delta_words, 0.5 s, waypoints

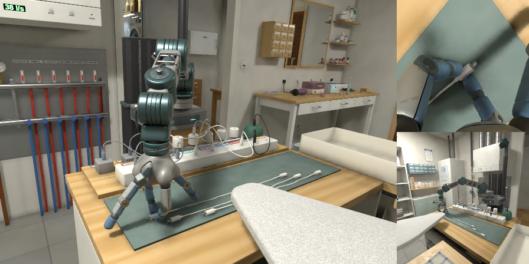R -89 377 574, 0 100 0, -57 0 82, 8, tips 0 -14 157, 115 0 145, 0 14 156, -115 0 145. Base. Camera 1180, 1 28 96, 100 -4 0

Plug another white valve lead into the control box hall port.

R up 6 close 8t500501499i496500503m500498499r503500503 B500500500
